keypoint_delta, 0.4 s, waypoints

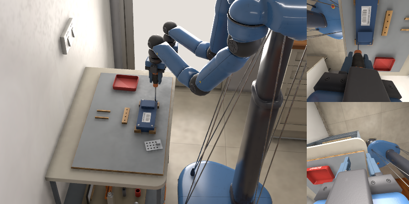R 91 1367 1844, 0 100 0, 99 0 -10, 50. L 16 1277 1575, 0 100 0, -96 0 28, 33. Base. Camera 1468, 0 67 74, 100 0 0

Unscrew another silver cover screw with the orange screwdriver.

R500500500 L498498499534501479469500525 B500500500
